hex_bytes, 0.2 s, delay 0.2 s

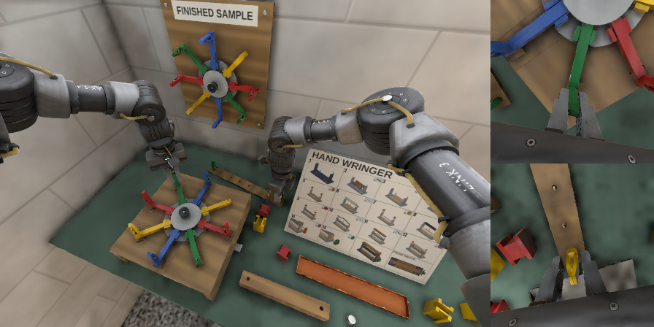R 127 626 420, 7 100 -4, 51 0 86, 24. L -240 534 430, 3 100 -8, -92 0 -40, 11. Base. Head 0 47. Camera 668, 0 73 68, 100 0 0

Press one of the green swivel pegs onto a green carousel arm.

800800800800800800C7380C7FA788800800800FFF800800800800800
